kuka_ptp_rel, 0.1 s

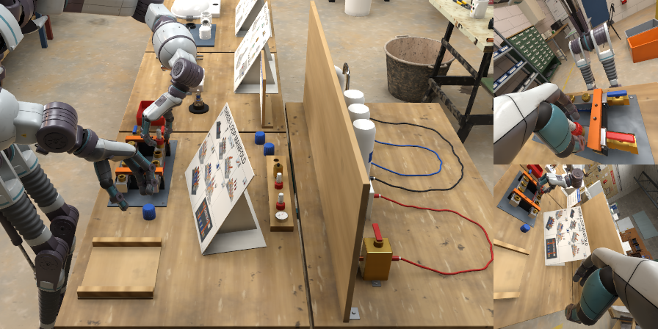R joints 65 110 -64 119 110 -33 -63, 489 -589 335, 37 -30 -88, 58 82 -3, 52, tips 21 22 153, 30 94 155, 6 94 155. L joints 83 40 -95 108 107 -73 -85, 463 53 102, 1 1 -100, 84 55 1, 36, tips 22 -30 153, 30 -87 155, 5 -86 154. Torso joints 543. Base. Camera 731 -1712 1185, 2 83 -56, 100 -2 1

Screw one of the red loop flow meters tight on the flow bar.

R: PTP_REL {A1 -0.06, A2 -0.05, A3 -0.05, A4 -0.04, A5 -0.03, A6 0.01, A7 0.00}
L: PTP_REL {A1 -0.34, A2 2.27, A3 -0.40, A4 2.36, A5 -2.98, A6 6.00, A7 9.30}
L: GRIP(36.1)
